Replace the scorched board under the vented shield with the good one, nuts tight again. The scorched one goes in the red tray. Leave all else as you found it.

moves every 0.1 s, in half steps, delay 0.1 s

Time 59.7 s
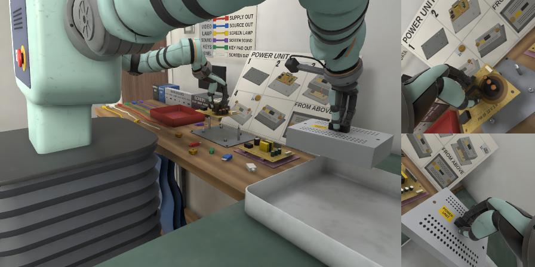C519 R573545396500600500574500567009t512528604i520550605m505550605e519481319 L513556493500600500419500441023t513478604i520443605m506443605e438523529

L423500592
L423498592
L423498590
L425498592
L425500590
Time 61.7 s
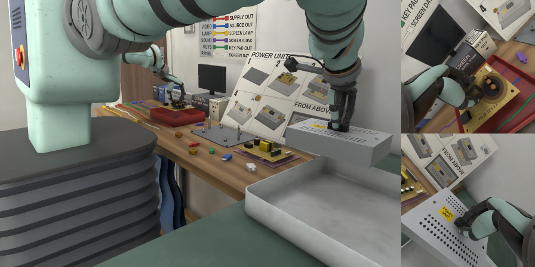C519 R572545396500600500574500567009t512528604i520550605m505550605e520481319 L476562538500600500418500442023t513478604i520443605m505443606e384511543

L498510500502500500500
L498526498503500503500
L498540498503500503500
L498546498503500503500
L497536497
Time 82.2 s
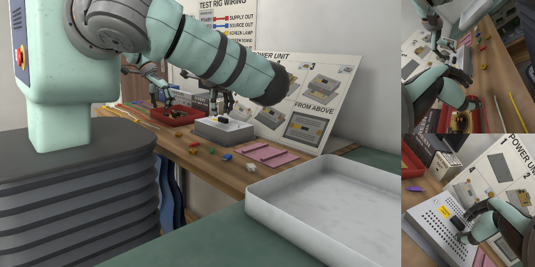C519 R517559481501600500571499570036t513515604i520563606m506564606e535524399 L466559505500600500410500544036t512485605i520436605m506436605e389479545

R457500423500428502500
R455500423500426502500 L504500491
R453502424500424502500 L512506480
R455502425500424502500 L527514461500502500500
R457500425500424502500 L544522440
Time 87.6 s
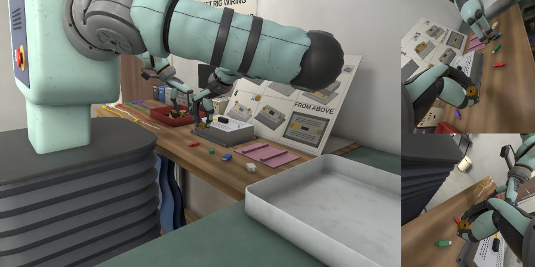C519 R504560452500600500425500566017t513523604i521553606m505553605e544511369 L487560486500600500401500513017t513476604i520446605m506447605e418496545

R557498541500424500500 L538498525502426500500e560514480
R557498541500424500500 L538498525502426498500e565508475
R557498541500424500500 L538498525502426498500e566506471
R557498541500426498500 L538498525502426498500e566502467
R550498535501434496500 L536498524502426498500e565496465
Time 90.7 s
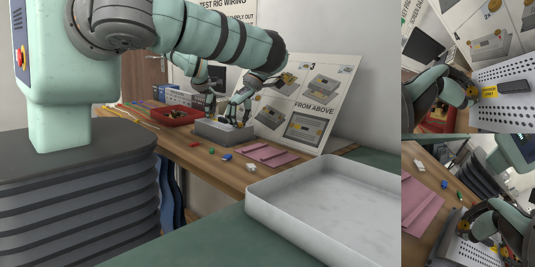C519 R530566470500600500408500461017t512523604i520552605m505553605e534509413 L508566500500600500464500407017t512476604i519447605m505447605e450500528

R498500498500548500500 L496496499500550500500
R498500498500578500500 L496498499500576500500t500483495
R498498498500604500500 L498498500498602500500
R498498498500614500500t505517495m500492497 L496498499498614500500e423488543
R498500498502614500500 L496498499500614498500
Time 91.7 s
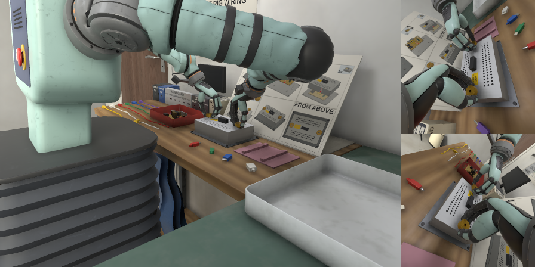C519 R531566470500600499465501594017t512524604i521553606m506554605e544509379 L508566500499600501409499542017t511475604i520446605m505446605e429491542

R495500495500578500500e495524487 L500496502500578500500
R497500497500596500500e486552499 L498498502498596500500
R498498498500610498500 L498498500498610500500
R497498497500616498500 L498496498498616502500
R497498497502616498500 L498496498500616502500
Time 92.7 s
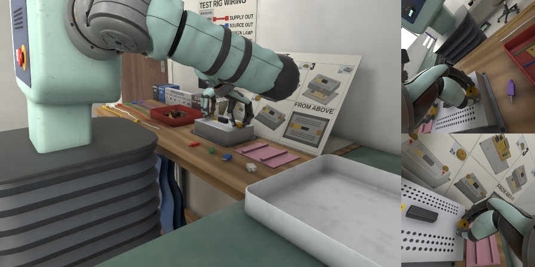C519 R531566470499600500599501511017t515524604i520554606m506553605e537521397 L508566500501600499562500579017t512476604i520446605m505446605e454506523

hold
hold
Rt501515496i498489497m499494498 Lt501487496i498509497m500506498
Rt500506499i499495499m500497499 L498496498500498500500t500494499i499504499m500503499
R497496497500494500500t500499500i500501500m500501500 L498496498500494500500t500501500i500499500m500499500
R497496497500486500500 L496496499500486500500t500501500
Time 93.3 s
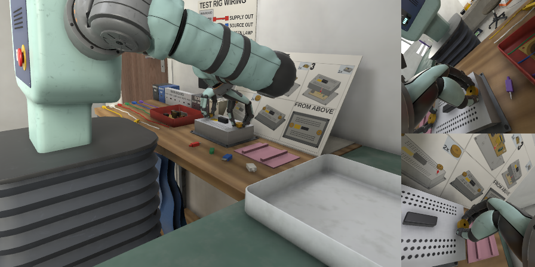C519 R531566470500600500600500504017t514524605i520554606m506553606e537520401 L508566500500600500567500574017t512476604i520446606m505446605e456506521

R498496498500466500500t500498500i500501500m500501500 L496496499500466500500t500502500i500498500m500498500
R498498500500442500500t500498500i500502500m500502500e513504452 L498496498500442500500t500502500i500498500m500498500
R496498499500416500500t500495500i500504500m500505500 L498498500500416500500t500504500i500495500m500496500
R496496499502396500500t499494500i500506499m500508499 L496498499500396500500t501505500i500495500m500495500
R498496498502388500500t499497500i500504499m500506499 L496496499500388498500t501503500
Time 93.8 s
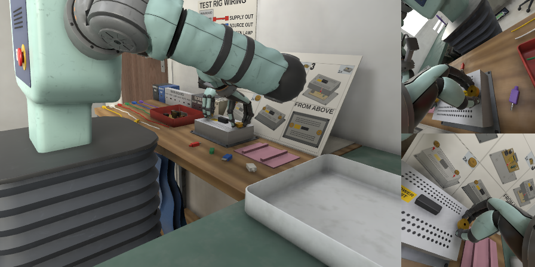C519 R531566470500600499588501547024t515521605i520558606m506557606e539520390 L508566500500600500529500596024t512479605i520443606m505443605e447507529

R498496498502386500500t498499500m500502500 L498496502498386498500e417488552
R498498498502388502500 L498498502498388498500
R500498498500392502500 L498498500500392498500
R502494498502400502500i500499500 L498496500498400498500
R502494500502410502500 L497496497497410497500e484474509
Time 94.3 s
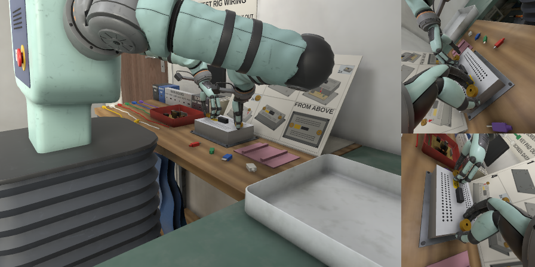C519 R530566470501600498502502600031t513518605i520562605m506561605e544511376 L508566501499600502431498572031t512482605i520439606m505439605e428501541

R502496500502410502500 L495498493498410500500e481534502
R500496500499400504500 L497498495500400498500e489568494
R498496500500390502500 L500496500503388497500
R496496501500386502500 L500496500503384497500
R496496499498386502500 L500496500502386498500m501500500
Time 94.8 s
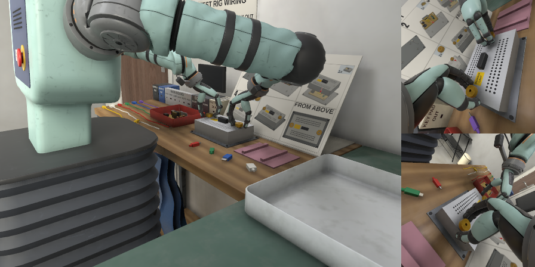C519 R531566470501600500420500561031t513518605i520561605m506561606e543511386 L508566500499600499401499486031t512482605i520439606m505439605e426507541

R498496498498386500500 L500496498502386498500
R498496500498396500500 L498496498504396501500e578510451
R496494499498418500500 L498496498504418501500
R497494497498444498500 L498494498504444501500
R498496498498472498500 L498494498504474501500
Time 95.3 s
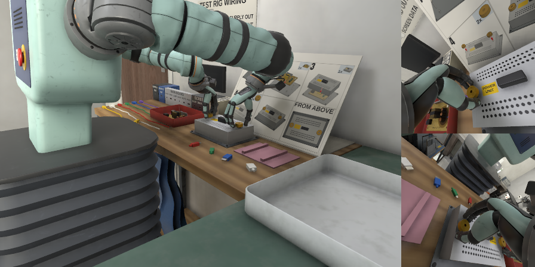C519 R530566470499600501405499468031t513518605i520561605m506561606e535510411 L508566501501600499456499410031t512482605i520439606m506439605e443512530

hold
hold
Rt500502500i500499500m500498500 L498498498t500498500i500503500m500502500
Rt500506500i500496500m500494500 Lt500495500i500506500m500505500
Lt500495500i500506500m500505500
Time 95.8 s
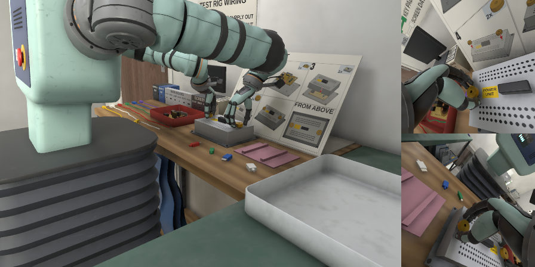C519 R531566470500600500410500457029t513518605i520560605m506560606e534509414 L508566500500600500467500406029t513482605i520440606m506440605e446511528

R497498497500502500500t500505500i500496500m500494500 Lt500495500i500506500m500506500
Ri500496500m500494500 L498496498500502500500t500495500i500506500m500506500
R498496498500502500500t500500499i500496500m500494499 Lt500501500i500506500m500506500
R498496498500506500500i500496500m500499499 L496496499500506500500t500497499i499503499m499502499
R498498498500514500500i500496500 L497498497500512500500t501490497i499505498m499505497
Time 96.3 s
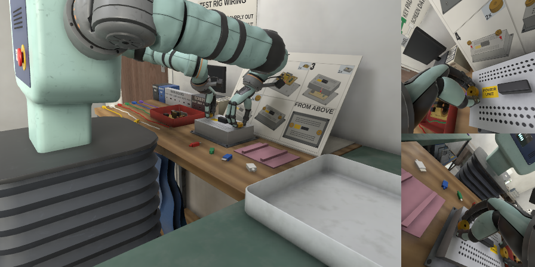C519 R530566470500600500409500458020t513521605i520554605m506554606e534509414 L508566501500600500466500406019t513479605i521447606m506446606e446511528

R498498498500530500500i500495500 L498498498500530500500t501482495i498507497m499507496
R498496498500552498500t500505500i500499500m499496499 L497496497500552500500t501481494i498509497m500508496
R498496500500580498500t501511498i499496499m499492498 L497496497500580500500i498509497m500508497
R498498500500604500500t502517495i498494497m499489496e531510413 L498498500498604502500i499510497m500509497
R498498498502612500500t501517495i498492497 L496496499498614500500
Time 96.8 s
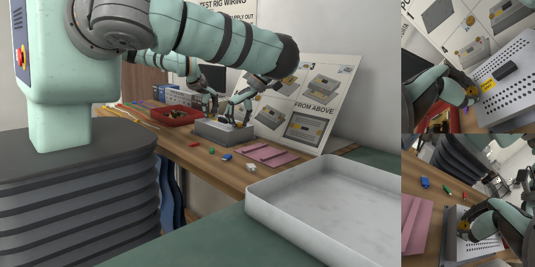C519 R530566470501600499400501508017t513523604i520552606m505554606e538511404 L508566500499600500424499434016t514475604i520447606m505446605e437513534

R500496498502614500500t501517495i499492497m500489496 L496496499498614498500
R500496498502612500500 L496498499498610500500e460458526
R500496498502606500500 L496498499498608500500
R501496496502602500500m499488495 L498496500498602500500
R499498496502598500500 L500496502498596500500
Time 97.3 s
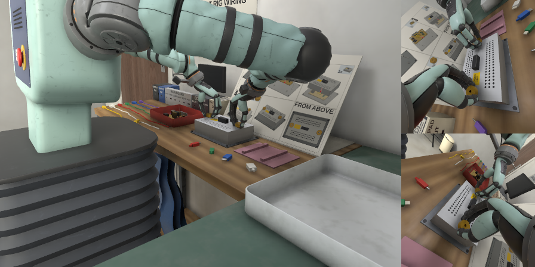C519 R530566470500600498457502590016t513524604i521552605m506554606e544509381 L508566500499600501406499533016t513475604i521447606m506445606e424504542

R497498495502598500500e494526480 L500496502498598500500
R499496496502606500500 L500496500498606500500t500485495m499511495
R501496496502614498500 L498496498498612500500
R498496498500616498500 L498496498498614500500
R498496498500616498500 L498496498500616500500
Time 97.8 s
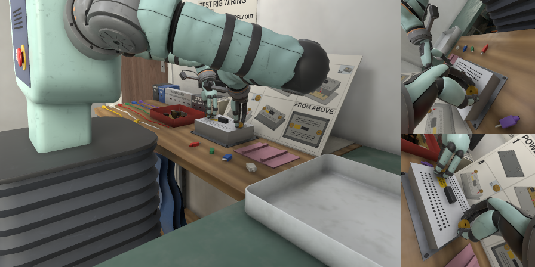C519 R530566470499600499553501585016t514525604i521553605m506555606e543514378 L508566500500600500476500597016t514475604i521447606m505446605e433507538

R499496496500616498500 L498494498500616500500
R499494496499604496500 L498494498502604502500
R497494497499580496500t498515495i497490497e482492574 L498494498502582500500
R497494497498552498500 L498494498502554500500
R497494497498524498500 L498494498502524500500
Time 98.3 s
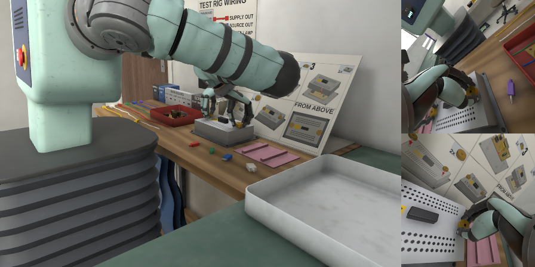C519 R531566470500600501599500510016t515525604i520552605m506554606e538519398 L508566501501600499563501578016t513475604i521448606m505446605e453508523

L498494498502506500500
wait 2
Rt499509497i499495498m499493497 Lt499491498i498505498m500505498
Rt500501500i500499500m500499500 L498494498500498500500t500499500i500501500m500501500
R497496495500494500500t500499500i500501500m500501500 L498494498500494500500t500501500i500499500m500499500
R497496495500486500500t500498500i500501500m500501500 L498494498502486500500t500501500i500499500m500499500
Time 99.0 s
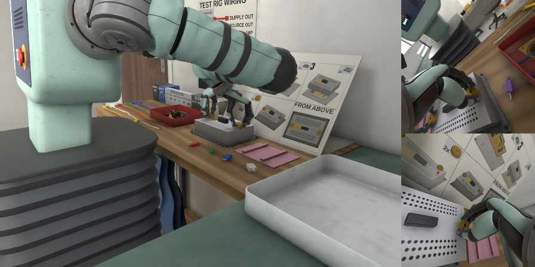C519 R531566470500600500600500504017t514524604i520553605m506555606e537518401 L508566501500600499567501574018t513476604i521447606m505446605e456507521

R499496496500464500500t499498500i500502500m500502500 L498496498502464500500t500502500i500498500m500498500
R498496498500442500500t500497500i499502500m500502500 L497498497500440500500t500502500i500498500m500498500
R498498498500416502500t499494500i499507499m500506499 L497498497500416498500t500506500i500492499m500494499e442506551
R498498498500396502500t499495500 L498498500500398498500i499493500m500496500
R498496500500386500500t499497500m500503499e523468421 L498498502498390498500i499495500
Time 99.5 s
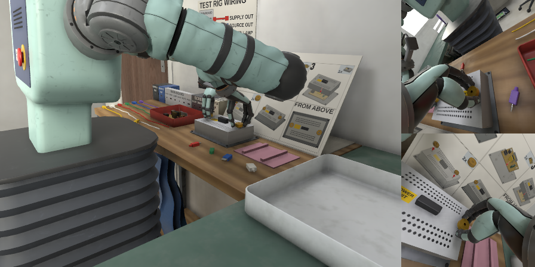C519 R530566470499600499589501546025t514520604i520558606m506558606e540519390 L508566500500600501528499596025t513480604i521443606m505442606e447508529

R498496500502384500500i500501500 L496496501498386498500t500501500i499499500
R498496498502388500500 L496496499498388498500
R500496498502390500500 L498498500498392498500
R502494498503398503500 L498496498498398498500
R502494500503406503500 L497496495498406500500
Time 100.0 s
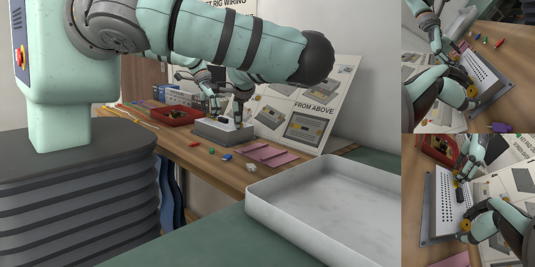C519 R530566470501600498503502600032t513517604i519561605m506561605e544509376 L508566501499600502431498572032t513483604i520439605m505439606e427504541

R502496500502404500500m499500500 L497498493498408500500e484532501
R500496500500394500500 L498498498500398498500e492568490
R498494502500388502500 L500496502503388497500
R498494502502386502500 L500494500503384497500
R498496500500386502500 L500496498502384498500
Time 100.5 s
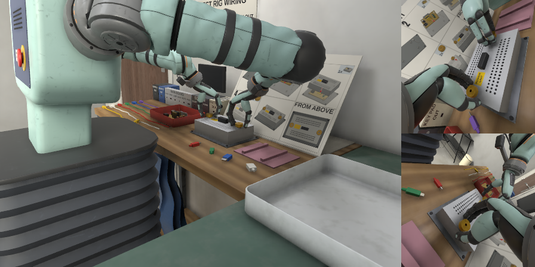C519 R531566470501600499426501567032t513517604i519561605m505561605e543511387 L508566500498600499400498495032t513483604i520439605m505439606e425511540

R498496500500386500500 L498498498502386500500
R498496500500396500500 L498496498504398501500
R498496500498418498500 L498494498506422501500e566492459
R496496499498446498500 L499496496504448501500e548474476
R497496497498474498500 L498496498504476501500
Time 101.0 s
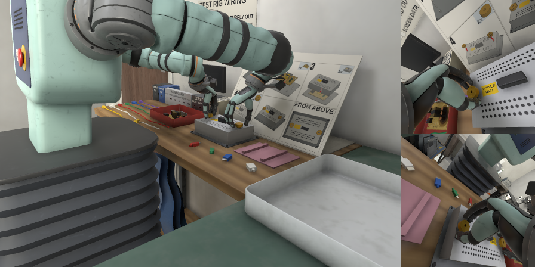C519 R531566470499600500406500467032t513517604i519561605m505561605e535509411 L508566501500600499457499410032t513483604i520439605m505439606e442515530

R498496498
R498496500500500500500
L498496498500500500500
hold
hold
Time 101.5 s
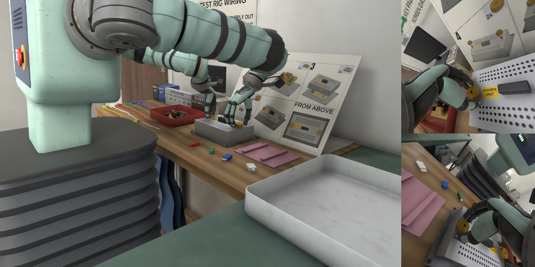C519 R530566470500600500410500457032t513517604i519561605m505561605e534509414 L508566500500600500467500405032t513483604i520439605m505439606e446513528

hold
Rt499502500i501499500m500498500 Lt500497500i500503500m501503500
Rt499505500i501496500m500495500 L496498499t500495500i500505500m501506500
Ri500496500 Li500505500
Rt500505500i500496500m500495500 Lt500495500i500506500m500506500
R498498498500502500500t500504500i500496500m500495500 L498496498500502500500t499496500i500506500m500506500
R498498498500504500500t500499500i500496500m500495500 L498496498500504500500t499496500i500506500m500506499
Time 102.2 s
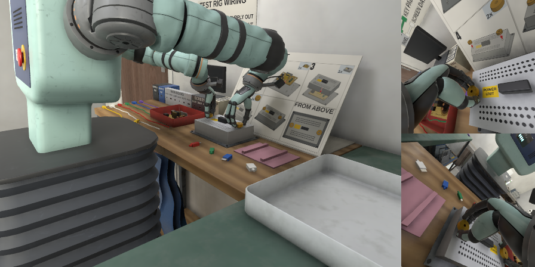C519 R531566470500600500410500457022t513522605i520557605m505556605e534509414 L508566500500600500467500406020t513478605i520445606m506445606e446513528

R497496497500506500500t500499500i500496500m500497500 L498496498500506500500t500497499i500502499m500503498
R497496497500512500500i500495500m500500499 L498498498500512500500t501490497i499505498m499505497
R498498498500530500500i500495500 L498498498500530500500t502483495i499508497m499508496
R498498498500552498500t501505499i499499500m500497499 L498496498500552500500t501483494
R498498498500580498500t501512497i499497498m500494498 L498496498500580500500t501483495i499510497m500509497
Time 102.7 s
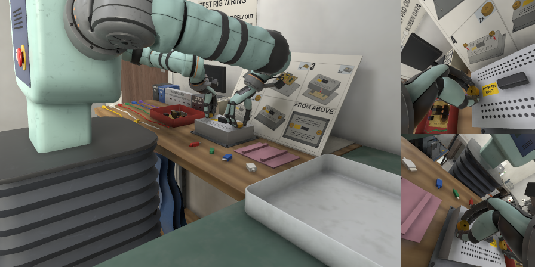C519 R530566470500600499403500474020t512520605i521552606m505554605e535509411 L508566501500600500450500413017t513476604i520446605m505447605e443514530

R498498498502604500500t502518495i498494497m500491497 L498498498498602500500i498510497
R501496496502612500500t502518494i499493497m500491496e530506400 L498496498498612500500
R501496496502614500500t502517495m500491497 L497496497500616500500
R501496496502610500500i499493498 L497498497500612500500
R499496496502606500500m499490496 L495498497498606500500
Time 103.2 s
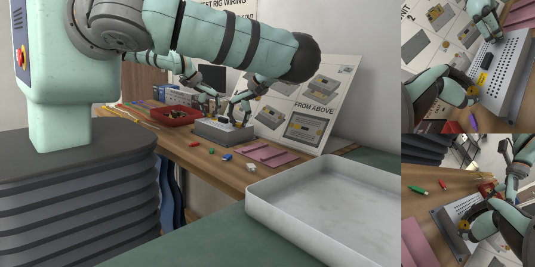C519 R530566470501600498426502567016t513524604i520552605m506554605e543511388 L508566501499600501400499494017t513475604i520446605m506447606e425511540

R499496496502602500500m499489496 L497498497496602499500
R499496496502600500500 L498498500498598502500
R497498495502602500500e496522483 L498498500498600502500
R497498495502608498500 L498498500498608502500
R498496498500614498500 L497496497498614502500
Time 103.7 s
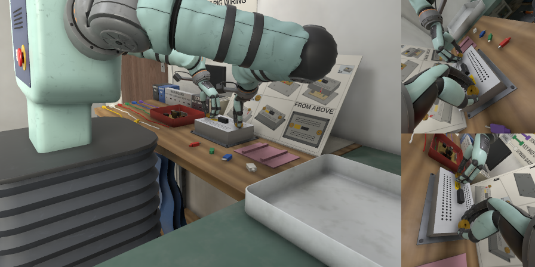C519 R530566470499600499514501599016t513525604i520553605m505555606e545508376 L508566501500600501439499579016t513475604i520445606m506447606e426506541

R498496498500616498500t501513496i498491497m500487495 L497496497500616502500
R498496498500616498500 L497498497500614500500
R498496498500616498500 L497496497500614500500t503484495m499510496
R497496497499602496500 L497496497502602500500
R497496497497578495500e480498571 L497496497502578500500
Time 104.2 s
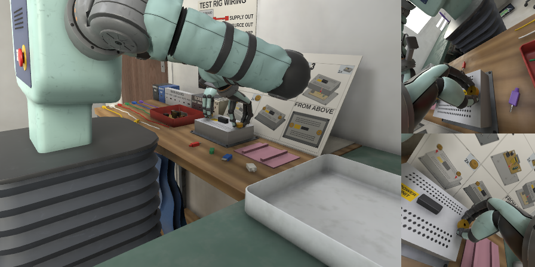C519 R531566470498600501594501534017t514524604i520553605m506553606e540519391 L508566500501600499542501591017t513476604i520446606m505447606e447509528

R497494497498548498500e491480549 L496496499502548500500
R497494497498520498500 L496496499502520500500
hold
Rt498515495 L496496499502500500500
hold
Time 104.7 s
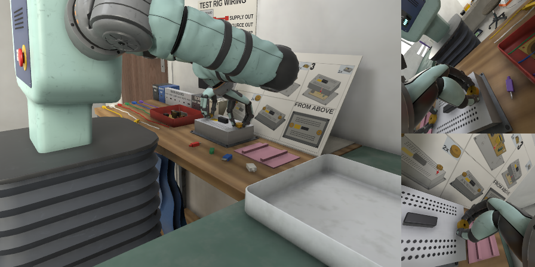C519 R531566470500600500600500504017t514524604i520553605m506553606e538517401 L508566500500600499568500574016t514476604i520446606m505448606e455508521

Rt499508498i499496499m499494498 Lt501491497i499505498m500504498
Rt501500500i500500501m500499500 Lt499500500i500501500m500501500
R497496497500496500500t500499500i500501500m500501500 L496496499500494500500t500501500i500499500m500499500
R497496497500492500500t500498500i500501500m500502500 L496496499500490500500t500501500i500498500m500498500
R498496498498476500500t500498500i500502499m500502499 L498496500502476500500t500501500i500498500m500498500
R498496500498454500500t500497500i500502500m500502500 L498498500500454500500t500502500i500497500m500497500
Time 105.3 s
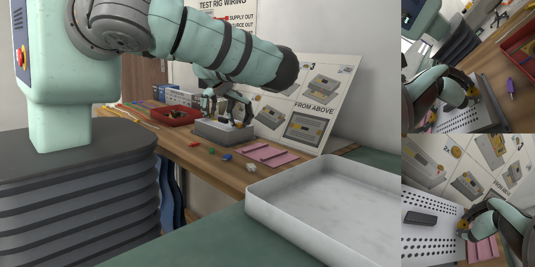C519 R530566470500600501600500507021t515522604i520555606m506555606e538517400 L508566500500600499565500576020t513478605i520444606m504446606e455508521

R498498500500430500500t499495500i500506500m500506500 L496498499500428500500t500506500i500495500m500492499e454504541
R498498498500406502500t499496500i500505500 L496498499500404500500t500505500m501493499
R498496498500390500500t499498500m499504499e522476417 L496498499500392498500t500503500
R498496498502386500500t499500500 L498496500500388498500m501499500
R498496498502386502500 L498496500498388498500
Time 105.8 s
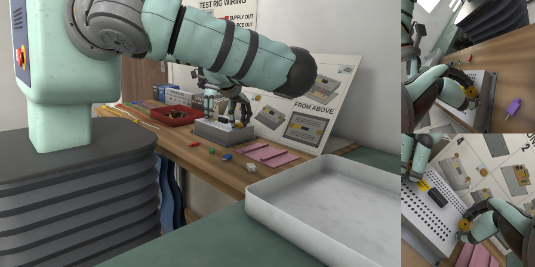C519 R530566470500600499569501572031t514517604i520561605m506561606e542516384 L508566500499600501498499600032t513483605i520439606m505438605e440509533

R500498498502388502500 L498498500498388498500
R500496498502394502500 L498496500498394498500t500499500
R502494500502402502500 L497496497498402498500
R504496501502404502500 L497496495498404498500e480506506
R502496500502400502500 L497496493500400498500
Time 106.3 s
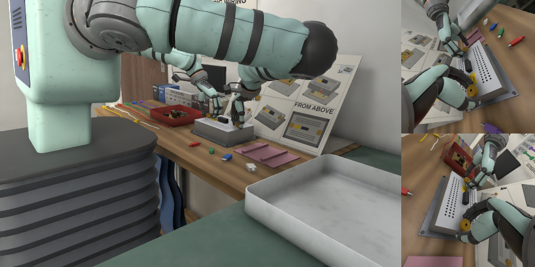C519 R530566470501600498475502597031t513518604i520561605m505561605e545507377 L508566501498600501414498550031t513483605i520439606m506439605e425503542

R498496500502394502500 L499496496500394498500
R496494501500390502500 L500496498501390496500
R496496501500388502500 L500496498503388497500
R496496499500386502500 L500496498502386498500
R496496499498388500500 L500496498504388501500
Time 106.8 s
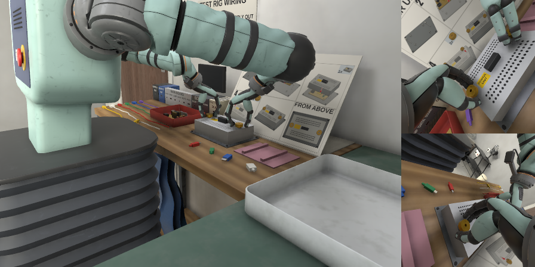C519 R531566470500600500405500530031t513518604i520561605m505561605e541511395 L508566500499600499412499453031t513482605i520439606m506439605e430512538

R498494500498408498500 L499494496504408501500
R498494500498432498500 L499494496504434499500
R496496499498460498500 L498496498504462501500
L498496498
R498496498
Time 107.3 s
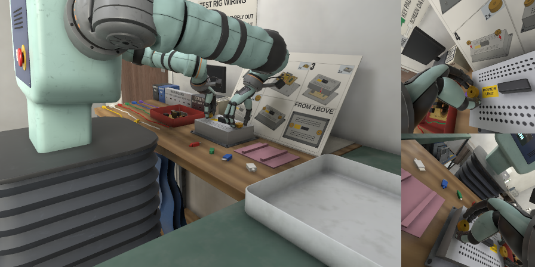C519 R530566470500600501410500457031t513518604i520561605m505561605e534509414 L508566500500600500467500406031t513482605i520439606m506439605e445514528

hold
Rt500502500i500498500m500498500 Lt500497500i500503500m500502500
Rt500505500i500495500m500496500 Lt500495500i500506500m500505500
Rm500496500
Rt499505500i500495500m500496500 Lt499495500i500506500m500505500
R497496497500502500500t499504500i500495500m500496500 Lt499500500i500506500m500505500
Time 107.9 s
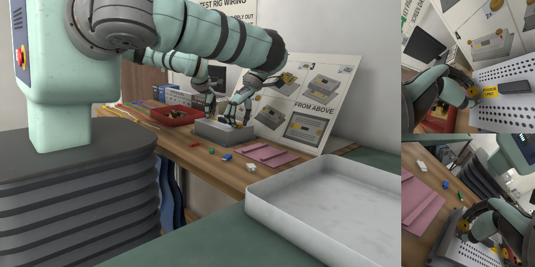C519 R531566470500600500410500457024t513521604i520557605m505558605e534509414 L508566500500600500467500406024t513479605i520443606m506442605e445514528

Rt500499500i500495500m500496500 L498496498500502500500i500506500m500505500
R498498500500502500500i500495500m500496500 L497496497500504500500i500501500m500503500
R498498500500506500500t500504499i499498499m500499500 L497498497500506500500t501492498i499504498m500502498
R498496498500512500500t501511497i499495498m500497498 L497498497500510500500t501485496i499507497m499505497
R498498498500528500500t501517495i498492497m500494497 L498498498500528500500t502481494i498511496m499508496
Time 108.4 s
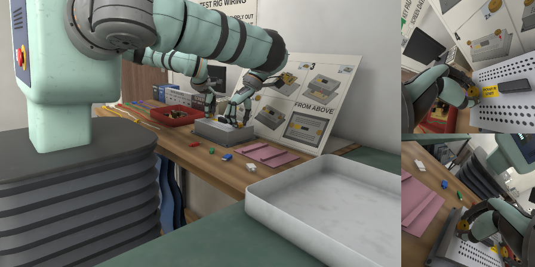C519 R530566470500600500409500459020t513521605i521553606m505554605e534509414 L508566500500600500464500407020t513478605i520446606m506446606e445514528

R498498498500550500500 L498496498498550500500
R497496497500576500500e528506438 L496496499498576500500t501483495e443500537
R497496497500600500500t503515496 L496498499500600500500t501485496i499509497m500507498
R498496498502612500500t504517495i499491497m500494498 L497498497500612500500t501483495i499510497
R498496498502614500500 L497496497498616500500t501483495
